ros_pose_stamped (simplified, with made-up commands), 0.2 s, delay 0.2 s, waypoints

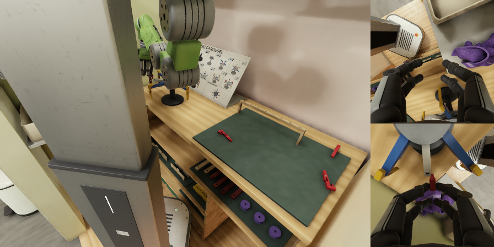R 524 97 169, 0 8 -100, -100 -3 0, 8, tips 18 -11 147, 18 13 147, -18 9 145, -18 -9 145. L 338 171 157, 2 -5 -100, 91 41 0, 39, tips 18 27 147, 18 -27 146, -18 -27 147, -18 27 146. Base. Camera -433 -276 558, 79 12 -60, 16 -99 0
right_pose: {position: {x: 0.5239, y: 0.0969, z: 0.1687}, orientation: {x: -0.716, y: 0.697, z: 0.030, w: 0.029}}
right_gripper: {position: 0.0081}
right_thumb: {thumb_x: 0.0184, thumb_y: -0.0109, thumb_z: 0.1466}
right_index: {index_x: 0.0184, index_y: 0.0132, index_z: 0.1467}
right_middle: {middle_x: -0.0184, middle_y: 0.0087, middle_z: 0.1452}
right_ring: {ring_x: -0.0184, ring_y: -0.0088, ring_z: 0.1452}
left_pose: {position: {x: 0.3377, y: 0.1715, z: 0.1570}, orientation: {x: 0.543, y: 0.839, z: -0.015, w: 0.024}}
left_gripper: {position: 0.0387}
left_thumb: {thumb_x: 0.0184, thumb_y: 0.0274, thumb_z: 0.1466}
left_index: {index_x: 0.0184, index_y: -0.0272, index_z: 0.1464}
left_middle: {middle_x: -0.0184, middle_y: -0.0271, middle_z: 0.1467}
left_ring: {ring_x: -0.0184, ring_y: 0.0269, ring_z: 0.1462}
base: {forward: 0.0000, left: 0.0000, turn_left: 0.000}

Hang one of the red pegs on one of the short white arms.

right_pose: {position: {x: 0.5239, y: 0.0944, z: 0.1679}, orientation: {x: -0.714, y: 0.699, z: 0.031, w: 0.030}}
right_gripper: {position: 0.0000}
right_thumb: {thumb_x: 0.0184, thumb_y: -0.0084, thumb_z: 0.1450}
right_index: {index_x: 0.0184, index_y: 0.0087, index_z: 0.1451}
right_middle: {middle_x: -0.0184, middle_y: 0.0087, middle_z: 0.1449}
right_ring: {ring_x: -0.0184, ring_y: -0.0085, ring_z: 0.1451}
left_pose: {position: {x: 0.3381, y: 0.1718, z: 0.1567}, orientation: {x: 0.543, y: 0.839, z: -0.014, w: 0.024}}
left_gripper: {position: 0.0381}
left_thumb: {thumb_x: 0.0184, thumb_y: 0.0283, thumb_z: 0.1460}
left_index: {index_x: 0.0184, index_y: -0.0273, index_z: 0.1464}
left_middle: {middle_x: -0.0184, middle_y: -0.0275, middle_z: 0.1466}
left_ring: {ring_x: -0.0184, ring_y: 0.0272, ring_z: 0.1463}
base: {forward: -0.0005, left: 0.0000, turn_left: 0.000}
